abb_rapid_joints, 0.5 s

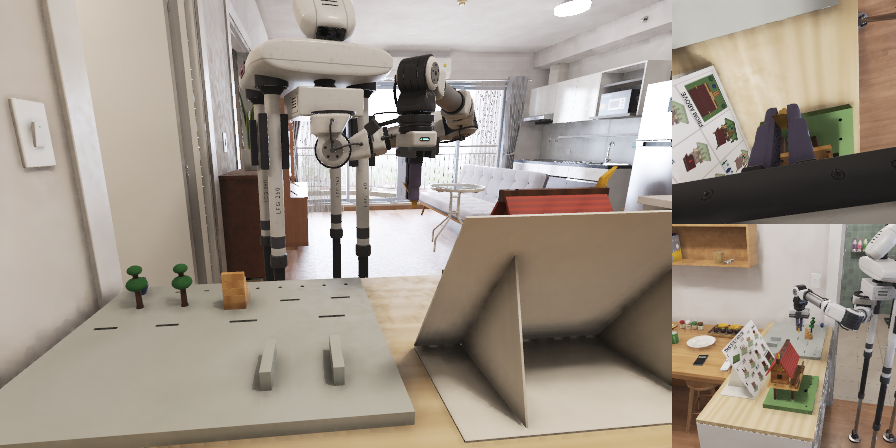R joints -68 100 73 123 -108 -98 48, 618 32 247, 0 0 -100, -96 27 0, 8. Torso joints 682. Base. Camera 1195 -348 344, -91 34 -23, 35 94 -1
MoveAbsJ [-68.3,100.2,72.7,123.3,-108.4,-98.5,47.6], vmax, fine, tool0;
g_MoveTo 8.5;
Set_torso [682.5];
Set_base [0.0,0.0,0.0];

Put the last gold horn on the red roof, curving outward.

MoveAbsJ [-74.2,104.0,73.0,104.4,-108.0,-102.5,71.3], vmax, fine, tool0;
g_MoveTo 0.0;
Set_torso [681.6];
Set_base [0.0,0.2,0.0];
